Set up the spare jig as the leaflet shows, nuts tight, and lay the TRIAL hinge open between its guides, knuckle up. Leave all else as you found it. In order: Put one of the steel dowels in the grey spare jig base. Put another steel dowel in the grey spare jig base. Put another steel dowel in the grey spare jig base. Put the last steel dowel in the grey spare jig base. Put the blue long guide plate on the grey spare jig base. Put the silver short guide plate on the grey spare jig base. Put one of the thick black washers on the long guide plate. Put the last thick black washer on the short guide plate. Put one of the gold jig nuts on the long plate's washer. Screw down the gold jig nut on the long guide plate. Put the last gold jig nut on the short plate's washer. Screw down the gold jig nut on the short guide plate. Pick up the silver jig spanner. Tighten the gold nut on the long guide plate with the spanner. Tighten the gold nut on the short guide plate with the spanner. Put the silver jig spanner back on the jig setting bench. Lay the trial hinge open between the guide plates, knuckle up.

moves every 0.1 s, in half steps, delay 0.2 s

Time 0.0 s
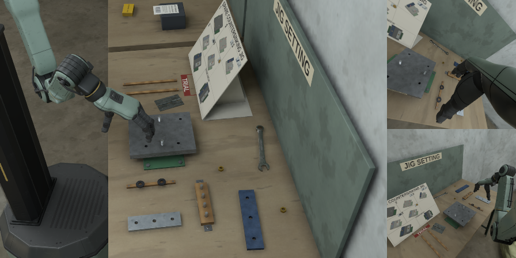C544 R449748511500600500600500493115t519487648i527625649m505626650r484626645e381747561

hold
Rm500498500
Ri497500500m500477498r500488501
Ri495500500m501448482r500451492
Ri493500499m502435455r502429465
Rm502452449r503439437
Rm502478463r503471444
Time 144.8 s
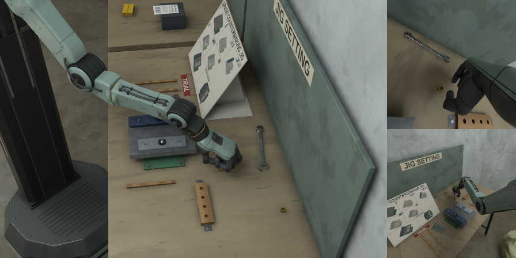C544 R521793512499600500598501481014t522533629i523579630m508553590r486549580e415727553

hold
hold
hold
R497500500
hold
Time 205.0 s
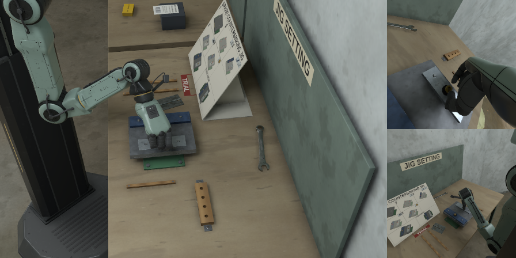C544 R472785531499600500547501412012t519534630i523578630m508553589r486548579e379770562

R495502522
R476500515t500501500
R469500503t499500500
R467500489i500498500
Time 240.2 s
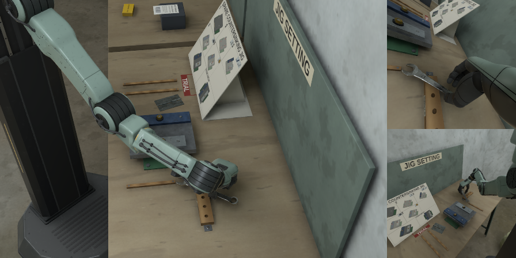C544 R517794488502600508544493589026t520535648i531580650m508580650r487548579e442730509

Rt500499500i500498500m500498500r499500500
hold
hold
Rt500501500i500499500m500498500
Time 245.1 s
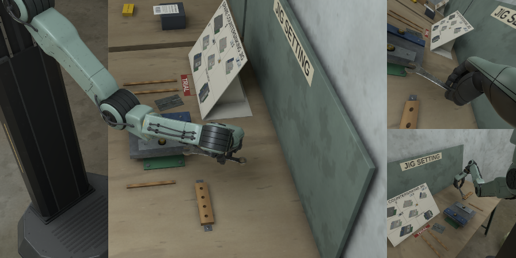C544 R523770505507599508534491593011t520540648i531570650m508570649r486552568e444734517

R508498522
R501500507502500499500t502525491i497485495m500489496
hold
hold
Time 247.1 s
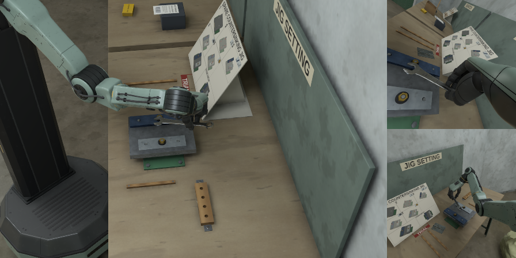C544 R498771541509599509529489595011t519540648i530570651m509570650r486552568e417736549

hold
hold
hold
R507504518502496499500
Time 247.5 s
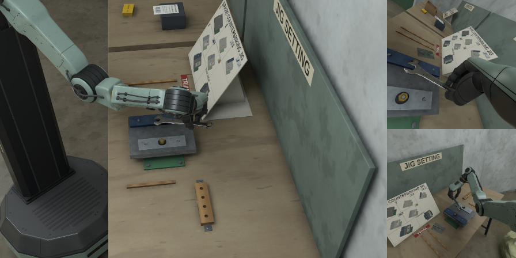C544 R498770541510599509529489595011t519540648i531570650m507570650r486552568e417736549

R513508541502492496500
R518512558500490494500
R523514564499490493500
R519512554500490494500
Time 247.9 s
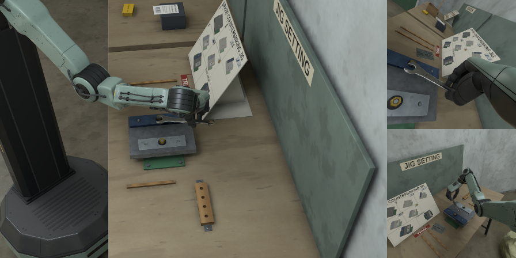C544 R500772547511599510525488596011t519540648i531570650m507570650r486552568e418736551

R514508538502492496500
R507504518
R501500504
hold
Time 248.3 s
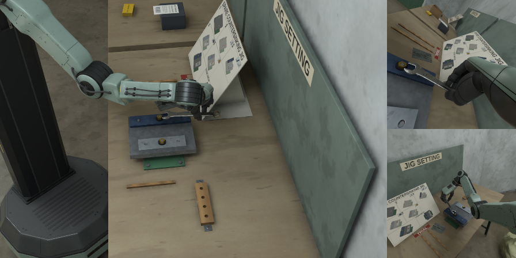C544 R504774558514598511518487597011t519540648i531570650m507570650r486552568e419738557

hold
R497504505500496500500
R493508511501492502500
R495510509500494503500
R500508503
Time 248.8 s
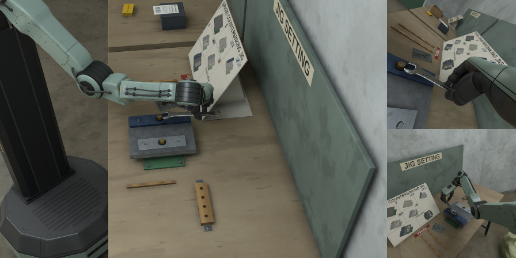C544 R504775559514598512516486598011t519540648i531570650m507570650r486552568e419738558

R500506500
hold
hold
hold
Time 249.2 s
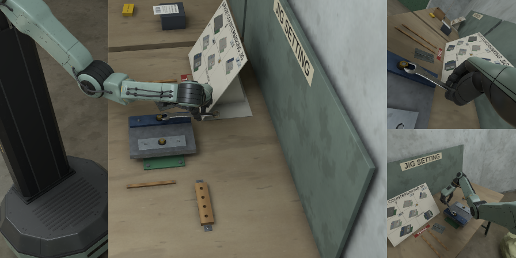C544 R503777560513598511514487598011t519540648i531570650m507570650r486552568e420738558

R497498500500498500500
hold
R497498500
R496498498
R496500498
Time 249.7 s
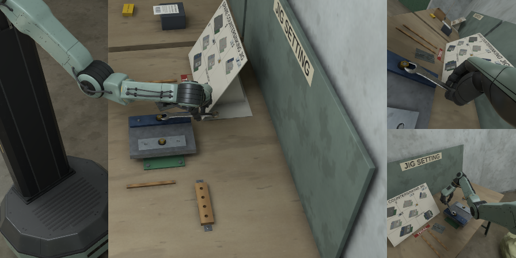C544 R503777560513598512513487598011t519540648i531570650m507570650r486552568e419738558

R494500500
R494498500
R493498498
R492500499
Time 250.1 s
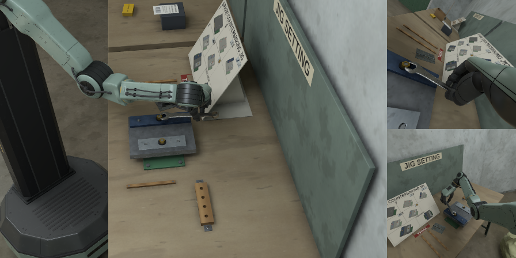C544 R502777559513598512514487598011t519540648i531570650m507570649r486552568e419739558

R492500499
R492498499
R492498499
R500498500
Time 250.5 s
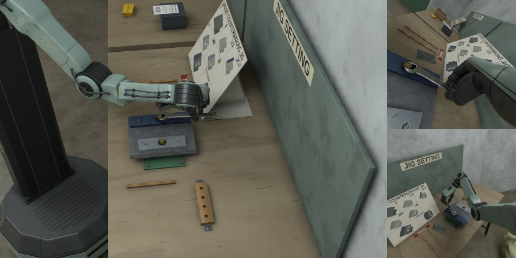C544 R501777559513598511514487598011t519540648i531570650m507570649r486552568e418739558

Rm500489496
hold
R500498500
hold
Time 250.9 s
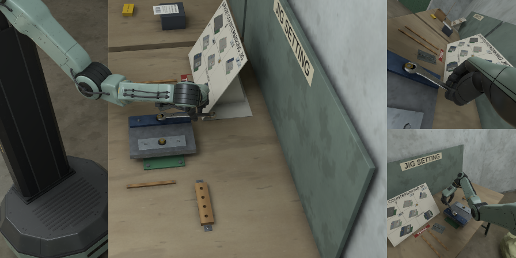C544 R500777559513598512514487598011t520540648i531570650m508570650r486552568e418740558

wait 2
R500500500500498500500
hold
R497498500500498500500
R494498500
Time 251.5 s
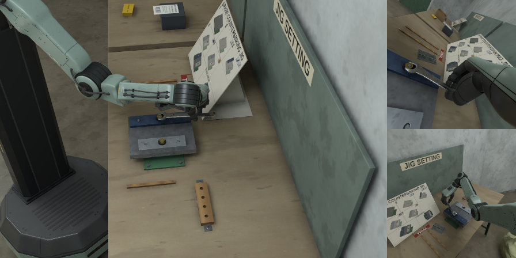C544 R500777559513598512513487598011t520540648i531570650m508570650r486552568e418740558

R492500499
R490500498
hold
R497498500
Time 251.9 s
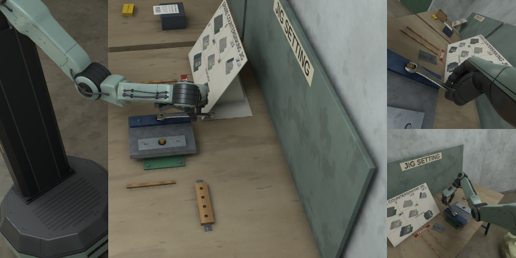C544 R499777559513598512512487598011t520540648i531570650m508570650r486552568e417740558

hold
hold
R499500498
R498500494501504502500
R497500487501512502500
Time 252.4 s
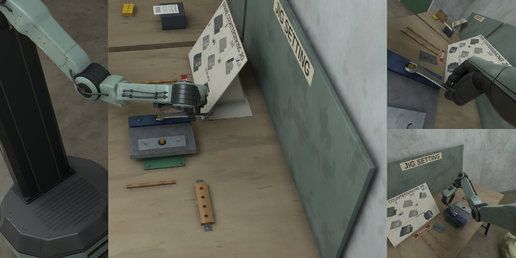C544 R499777559513598512512487598011t520540648i531570650m508570650r486552568e417741558

R493500480502518499500
R491498474502524499500
R489500468503530500500
R485502463503534500500
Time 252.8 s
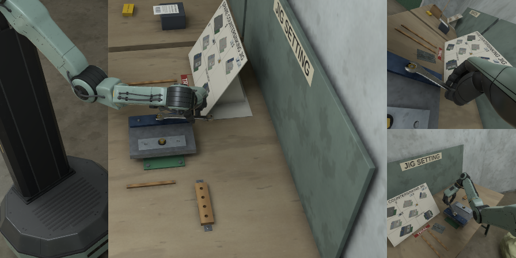C544 R498777556515598511523486596011t520540648i531570650m508570650r486552568e414743557

R482500463502536499500
R478500464502536499500
R476502465502536499500i497484494m499488494
R475502467502536499500
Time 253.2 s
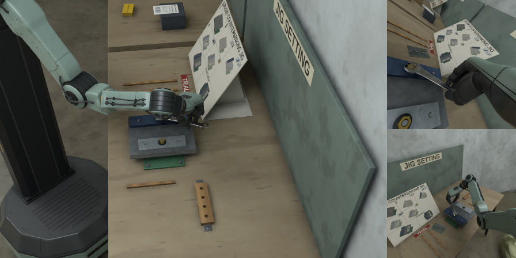C544 R494777548518598508550484585011t520541648i531571650m508571651r486552568e403750557

R470502468502536499500
R469502469502536499500
R467504470502536499500
R464504473502534499500t503523492m499486493
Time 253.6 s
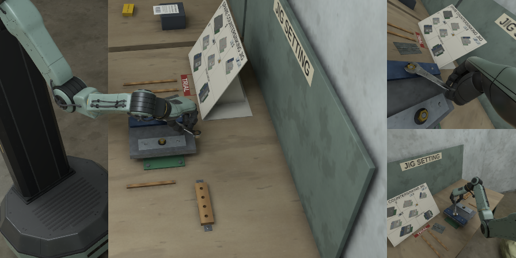C544 R489777541521598504571482568011t519541648i530572651m508572651r486552568e393757560

R464502476500534500500
R464502478500534500500
R463504481502532499500
R463504484502530499500
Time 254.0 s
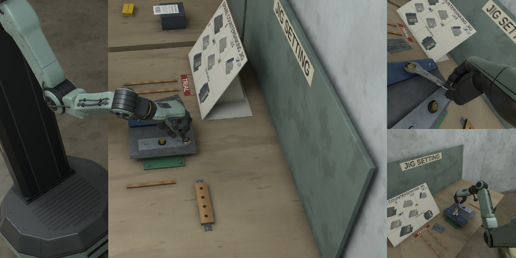C544 R483777536523597499586480547011t519542648i530572651m508573651r486552568e383762565

R462504485500530500500
R461504488500528500500t503521492i497481493m499483492
R464504491500526500500
R465504493500524500500
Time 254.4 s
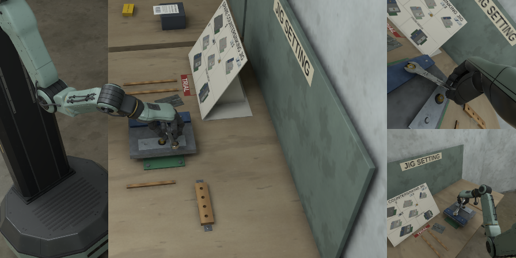C544 R477777534524597495593479529011t519543648i531573651m508573651r486552568e377765570

R472504495500518500500
R481504495500510503500
R486504496500504503500
Rt504519493
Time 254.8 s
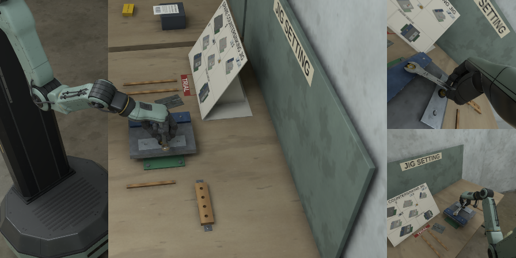C544 R472777533524597492596477514011t519543647i530573651m507574651r486552568e370768575

hold
hold
R482504497501508502500
R476504497500514500500
R472502498500518500500
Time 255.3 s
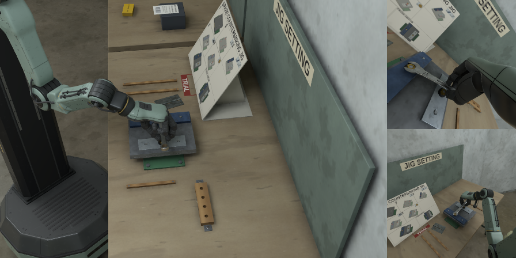C544 R472777533523597491597478513011t519543648i530573651m507574651r486552568e369768576

R467504499500520500500
R466504500500520500500
R467504501500520500500
R467506501500520503500
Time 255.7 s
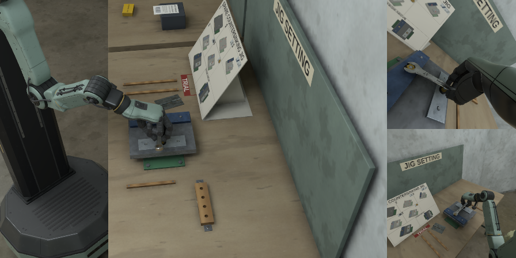C544 R468777533523596488597476500011t519543647i530573651m507574651r486552568e363769581

R469506503500520503500
R470506504500520500500m500481491
R470510504500518500500
R470512504501516502500t503521492i498483494m499483493
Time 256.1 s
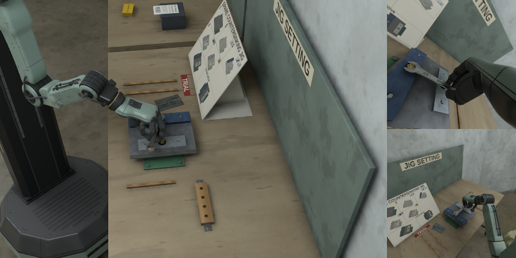C544 R464778533522596485596476487011t519544647i530573651m507574651r486552568e359770584

R470512507501516502500
R471512509500516503500
R471510509500516503500
R475508508
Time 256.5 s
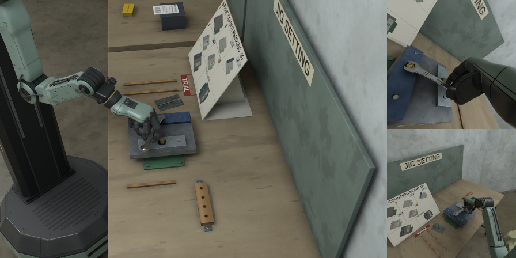C544 R460779534521596482593475474011t519546647i532575651m508576652r486552568e353770589

R481508505500504503500
hold
R485508504
hold
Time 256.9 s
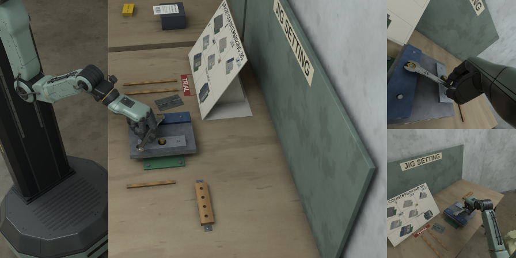C544 R458779534520596480591474468011t519546647i532575651m508577652r486552568e351770590

hold
R493508501502494506500
R500508500505488509500
R506504498503486510500
R512502495502484509500
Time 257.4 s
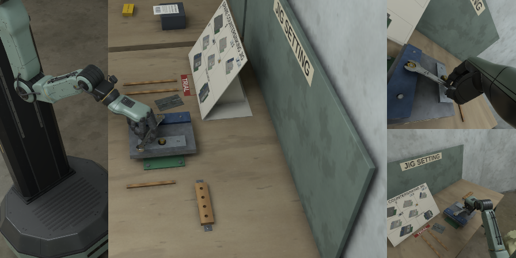C544 R458779534520596481592475470011t519546647i532575651m508576652r486552568e352770589

R513504497502482506500t503522491i497483494m499484493
R514504498501484504500
R512500498501490502500i497485495m500488494
R504500499500496500500
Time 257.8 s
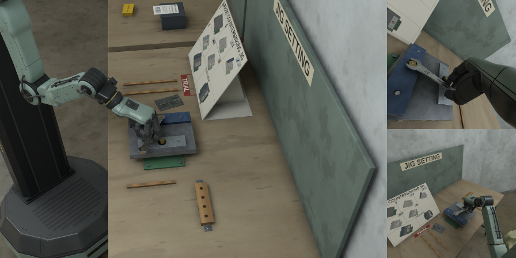C544 R461780533516598485597481482011t520542648i531572651m508572651r486552568e359770584

hold
R500498503
hold
R502500499
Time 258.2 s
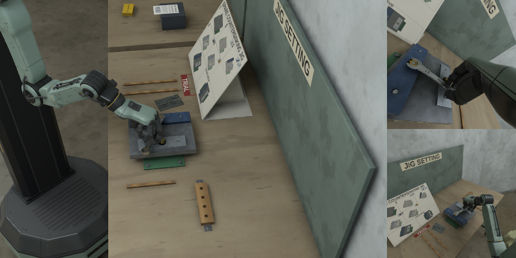C544 R462780533516598486597481485011t520542648i531572651m509572651r486552568e360770584

R500500494
R499498493501502504500t501524491i498486495
R499498490502504509500
R501500489500500503500
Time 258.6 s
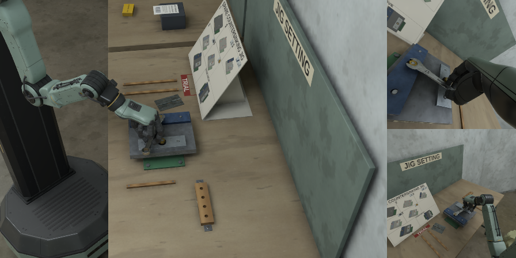C544 R462780533516598486597482485011t520542648i531572651m509572651r486552568e361770583

R501500489498496494500
R498498488499500498500
R498498501500500500500
Rt500525490i498486495m499489495
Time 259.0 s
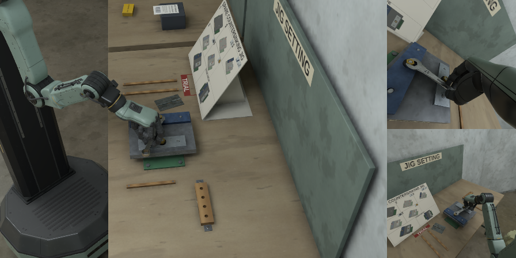C544 R462780531515598486597483485011t520542648i531572651m509572651r486552568e362770582

hold
hold
hold
hold
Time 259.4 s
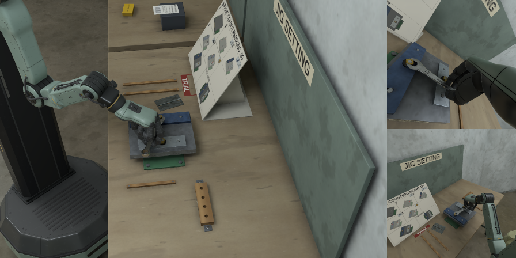C544 R462780531515598486597483484011t520542648i531573651m509572651r486552568e362770582

R501500504
R501500507
R499500508
R501500510
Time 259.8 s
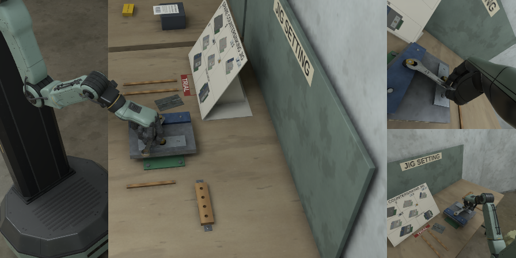C544 R462780531515598486597483484011t519542648i531573651m509572651r486552568e362770582

hold
hold
hold
R503498503498496501500
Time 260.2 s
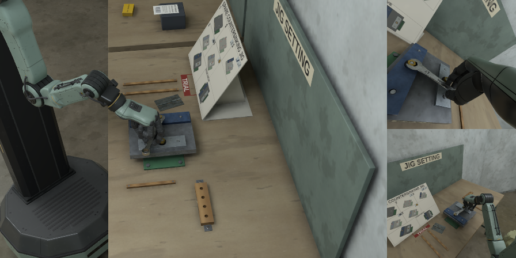C544 R462780532515598486597483484011t519542648i531573651m509572651r486552568e361770583

R505498503500494503500
R506500500501498507500
R503500497501502510500
R502498493498500501500
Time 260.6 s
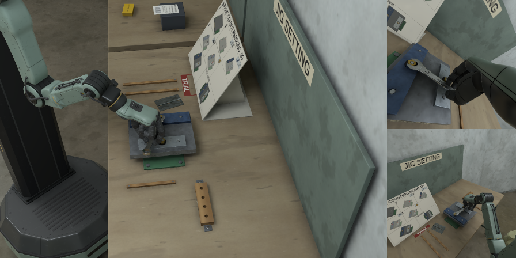C544 R463780532512598486598486486011t519542648i531572651m509572651r486552568e363769581

R502498490499496493500
R500498500501500502500i498487496m499490496
R500498503500502506500
Rt500526489
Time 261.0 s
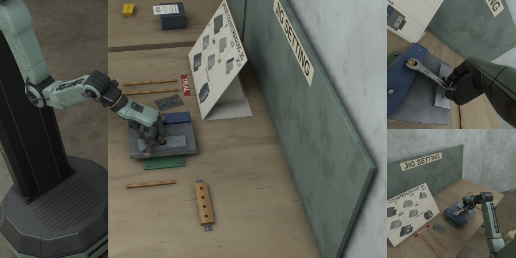C544 R463780532511598487598487485011t520542648i531572651m509572651r486552568e364769581

hold
R500498500
hold
hold
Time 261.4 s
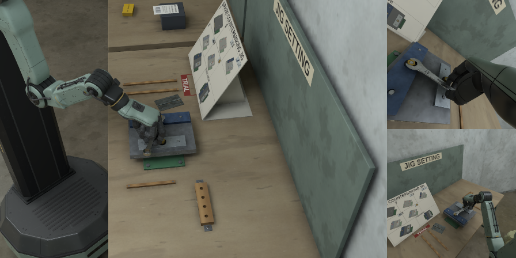C544 R463780532510599486598487485011t519543648i532573651m509573651r486552568e364769581

R500500503
R497498505
R496498508
R496500508
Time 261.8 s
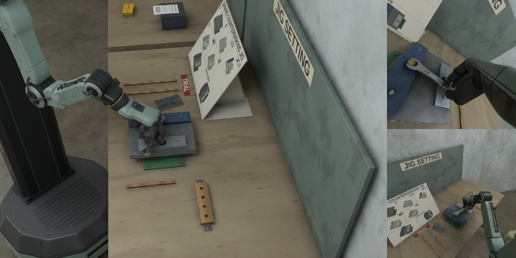C544 R463780532511598486598487485011t519543647i532573651m509573651r486552568e364769581

hold
hold
R501500504
hold
